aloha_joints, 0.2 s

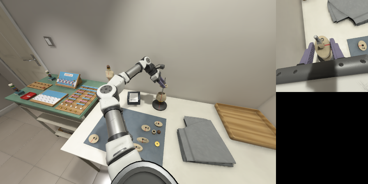R joints -39 95 87 66 45 79 71, 859 -95 237, -8 -70 -71, -99 11 0, 42. Torso joints 651. Base. Head 9 40. Camera 254 13 652, 75 12 -65, 15 -99 0
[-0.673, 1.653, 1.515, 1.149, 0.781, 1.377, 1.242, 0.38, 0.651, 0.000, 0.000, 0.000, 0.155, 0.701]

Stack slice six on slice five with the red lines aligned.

[-0.679, 1.593, 1.544, 1.166, 0.818, 1.334, 1.272, 0.29, 0.651, 0.000, 0.000, 0.000, 0.155, 0.701]
